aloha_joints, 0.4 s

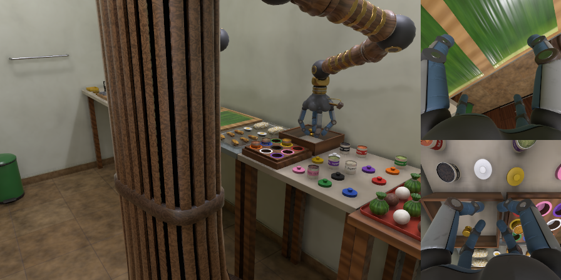R joints 29 73 -110 87 73 -70 -61, 680 -81 103, 0 0 -100, -58 82 0, 48, tips 0 -34 178, 32 0 178, 0 33 178, -33 0 178. L joints 9 67 87 67 -67 -84 13, 617 736 164, 0 0 -100, 0 -100 0, 195, tips 0 110 179, 110 0 179, 0 -110 179, -110 0 179. Torso joints 527. Base. Camera -667 -751 581, 67 67 -34, 70 -71 -2
[0.155, 1.162, 1.512, 1.176, -1.167, -1.466, 0.229, 1.00, 0.000, 0.110, 0.179, 0.110, 0.000, 0.179, 0.000, -0.110, 0.179, -0.110, 0.000, 0.179, 0.499, 1.278, -1.920, 1.513, 1.279, -1.216, -1.068, 0.25, 0.000, -0.034, 0.178, 0.032, 0.000, 0.178, 0.000, 0.033, 0.178, -0.033, 0.000, 0.178, 0.527, 0.000, 0.000, 0.000]

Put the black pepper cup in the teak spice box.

[0.156, 1.162, 1.511, 1.177, -1.167, -1.467, 0.229, 1.00, 0.000, 0.110, 0.179, 0.110, 0.000, 0.179, 0.000, -0.110, 0.179, -0.110, 0.000, 0.179, 0.536, 1.285, -1.901, 1.331, 1.349, -1.190, -1.298, 0.26, 0.000, -0.035, 0.179, 0.034, 0.000, 0.179, 0.000, 0.035, 0.179, -0.035, 0.000, 0.179, 0.526, 0.000, 0.000, 0.000]
